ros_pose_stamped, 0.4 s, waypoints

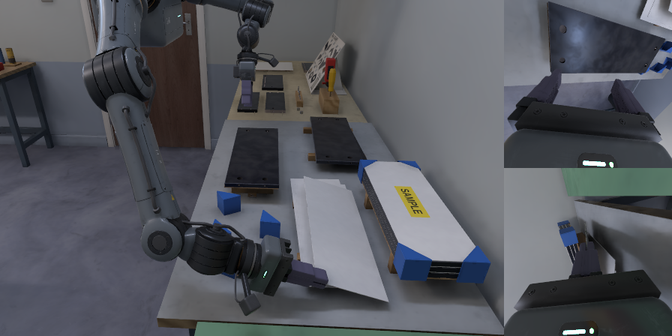R 485 -669 61, 94 8 -33, -33 -3 -94, 1. L 308 2 180, 0 -38 -93, 1 -93 38, 94. Base. Camera 389 -1183 554, -5 88 -46, 100 6 0
right_pose: {position: {x: 0.4851, y: -0.6686, z: 0.0608}, orientation: {x: -0.600, y: 0.554, z: -0.391, w: 0.424}}
right_gripper: {position: 0.0013}
left_pose: {position: {x: 0.3083, y: 0.0018, z: 0.1801}, orientation: {x: 0.981, y: 0.003, z: 0.001, w: 0.193}}
left_gripper: {position: 0.0940}
base: {forward: 0.0000, left: 0.0000, turn_left: 0.000}

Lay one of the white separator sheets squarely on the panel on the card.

right_pose: {position: {x: 0.4831, y: -0.6681, z: 0.0632}, orientation: {x: -0.597, y: 0.550, z: -0.396, w: 0.428}}
right_gripper: {position: 0.0003}
left_pose: {position: {x: 0.3081, y: 0.0018, z: 0.1801}, orientation: {x: 0.981, y: 0.003, z: 0.001, w: 0.193}}
base: {forward: 0.0001, left: 0.0000, turn_left: 0.000}
